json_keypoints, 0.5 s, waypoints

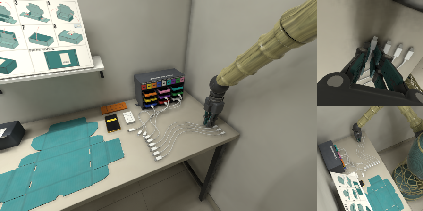R 737 -257 20, 0 0 -100, -89 -45 0, 11. Base. Camera 139 3 531, 83 3 -56, 3 -100 0
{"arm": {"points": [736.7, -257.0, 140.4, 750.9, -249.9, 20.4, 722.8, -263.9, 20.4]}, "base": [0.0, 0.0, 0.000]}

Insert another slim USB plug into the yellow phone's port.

{"arm": {"points": [745.2, -203.1, 185.7, 752.1, -196.5, 65.7, 736.8, -209.4, 65.8]}, "base": [0.1, 0.0, 0.000]}
